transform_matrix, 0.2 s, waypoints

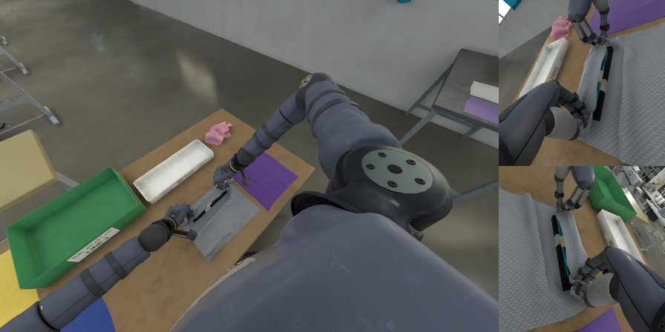R 451 -185 53, 1 2 -100, 49 87 2, 0, tips 16 43 122, 21 57 125, 4 57 124, -12 53 122, -28 54 109. L 421 17 52, 2 -1 -100, -72 69 -2, 0, tips 15 -46 122, 22 -57 125, 4 -53 123, -13 -51 121, -27 -53 109. Base. Head -40 56. Camera 105 -46 750, 43 -36 -83, -64 -77 0
right matrix: -0.871 0.492 0.010 0.451 0.492 0.870 0.022 -0.185 0.002 0.024 -1.000 0.053; gripper: 0.000; thumb: 0.016 0.043 0.122; index: 0.021 0.057 0.125; middle: 0.004 0.057 0.124; ring: -0.012 0.053 0.122; little: -0.028 0.054 0.109
left matrix: -0.691 -0.722 0.016 0.421 -0.722 0.691 -0.013 0.017 -0.001 -0.021 -1.000 0.052; gripper: 0.000; thumb: 0.015 -0.046 0.122; index: 0.022 -0.057 0.125; middle: 0.004 -0.053 0.123; ring: -0.013 -0.051 0.121; little: -0.027 -0.053 0.109
base: 0.000 0.000 0.000
head: -0.695 0.976

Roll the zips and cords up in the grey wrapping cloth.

right matrix: -0.871 0.492 0.010 0.446 0.492 0.870 0.021 -0.187 0.002 0.023 -1.000 0.047; thumb: 0.017 0.055 0.117; index: 0.020 0.048 0.121; middle: 0.004 0.053 0.123; little: -0.028 0.055 0.109
left matrix: -0.691 -0.722 0.015 0.415 -0.722 0.691 -0.013 0.017 -0.001 -0.020 -1.000 0.047; thumb: 0.017 -0.057 0.117; index: 0.020 -0.046 0.121; middle: 0.005 -0.052 0.123
